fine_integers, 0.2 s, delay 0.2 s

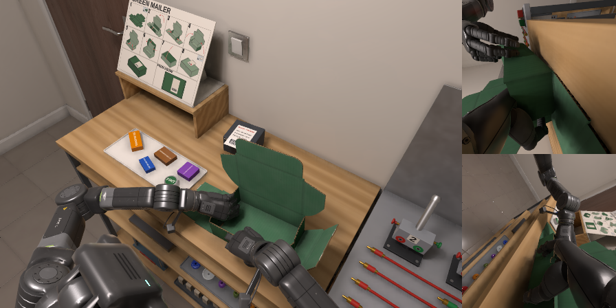R 471 -36 879, 34 1 -94, -3 100 0, 83, tips 15 -3 125, 24 96 126, 6 96 125, -9 40 66, -21 39 60. L 592 109 851, 86 -4 -51, -1 100 -8, 0, tips 21 -34 107, 20 -48 107, 6 -47 66, -10 -43 56, -22 -42 51. Base. Camera 142 -248 1686, 53 44 -73, 63 -77 0
47082,-3592,87945,-446,27919,62,8345,1504,-254,12490,2414,9567,12551,616,9616,12524,-946,3982,6567,-2139,3906,5961,59249,10927,85098,-543,21069,-819,0,2076,-3444,10659,1973,-4811,10658,625,-4722,6584,-1050,-4297,5575,-2218,-4204,5079,0,0,0

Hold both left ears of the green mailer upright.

47151,-3613,87893,-413,27922,46,8301,1542,-194,12454,2396,9492,12566,631,9604,12539,-950,3979,6568,-2102,3908,5884,59235,10278,84586,-197,20764,-134,0,2284,-5247,9648,2278,-3705,9842,635,-4615,6406,-1072,-4327,5564,-2177,-4202,5069,-2,2,0
